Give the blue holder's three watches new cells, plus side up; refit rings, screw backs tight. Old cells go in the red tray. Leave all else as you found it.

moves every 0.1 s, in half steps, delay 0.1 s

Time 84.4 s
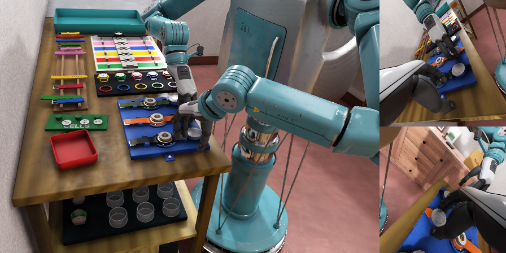C535 R509616436500600500532500405049t514515624i524578625m507579625e480577527 L514611397500600500566500425049t515486625i524421625m506421626e592562347

R500486500
R496472501
R481470510500504500500
R459478523500510500500
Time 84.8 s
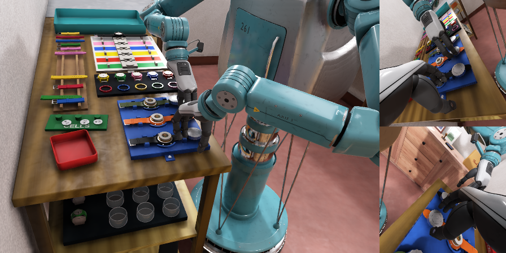C535 R508612437500600500531500405049t514515624i524579625m507579625e478575527 L514611397500600500566500425049t515486625i524421625m506421626e592562347

R435490538500516500500
R419498546500518500500
R415502547500518500500
R422504542500518500500
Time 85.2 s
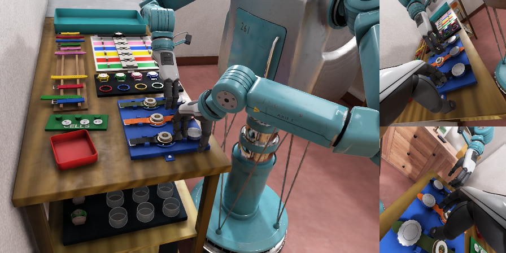C535 R495611444500600500520500402049t514515624i524579625m507579625e477571537 L514611397500600500566500425049t515486625i524421625m506421626e592562347

R439504532500514500500
R461502523502510500500
R480500512
hold
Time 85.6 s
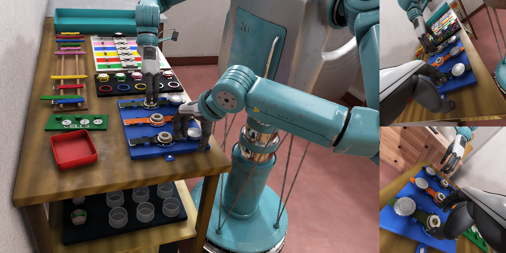C535 R484611451500600500511500401049t514515624i524579625m507579625e478566546 L514611397500600500566500425049t515486625i524421625m506421626e592562347

hold
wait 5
Lt504497500i500496500m500499500
Lt529482498i501481498m500488502
Lt550460486i502460491m500464500
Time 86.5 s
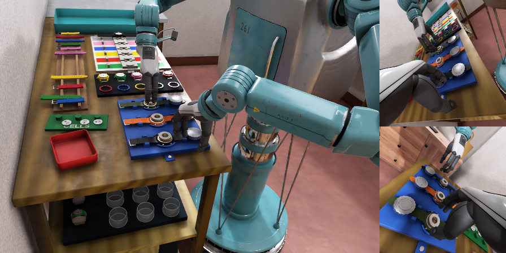C535 R483611451500600500511500401049t514515624i524579625m507579625e478566546 L514611397500600500566500425049t518484625i524419625m506420626e592562347

Lt548441468i502446476m499443489
Lt519433456i501457475m498443476
Lt489445461i500479484m498463477
Lt486470478i500492492
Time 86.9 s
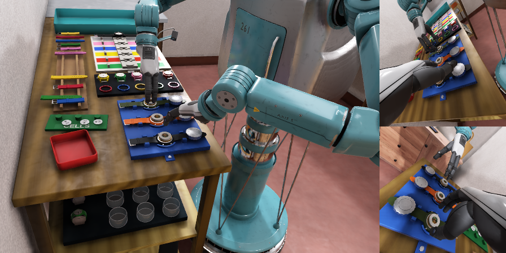C535 R483611451500600500511500401049t514515624i524579625m507579625e478566546 L514611397500600500566500425037t569409582i526360601m505353608e592562347

Lt494492494i500499499m500496497
Lt497503506i501507506m500520514
Lt492512514i502515513m500578519
Lt482517517i502526519m501606481
